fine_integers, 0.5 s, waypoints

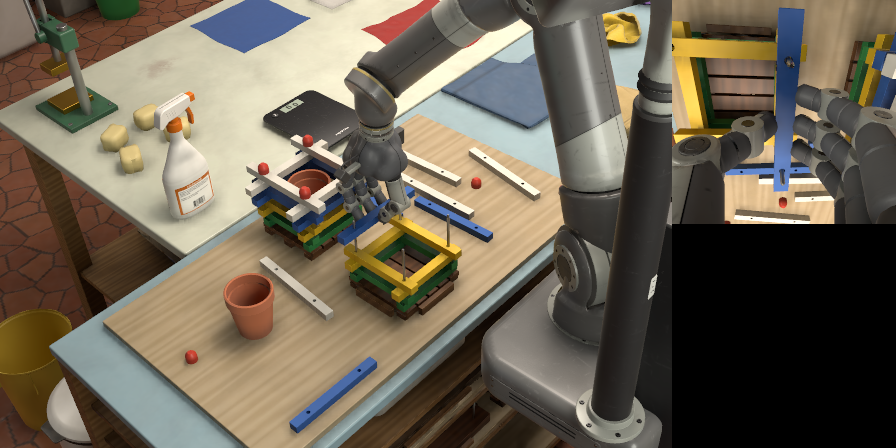R 533 -18 165, 6 0 -100, 100 -1 6, 12, tips 0 -18 174, 30 18 177, 0 18 177, -30 18 177. Base. Camera -416 905 1244, 58 -50 -64, -70 -71 -9
53274,-1801,16471,21990,21819,731,1212,0,-1773,17444,3034,1761,17724,0,1769,17707,-3034,1780,17707,0,0,0

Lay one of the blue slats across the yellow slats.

53207,-1851,12624,21968,21805,759,0,0,-1586,17353,3034,1657,17676,0,1667,17658,-3034,1680,17658,11,-1,2
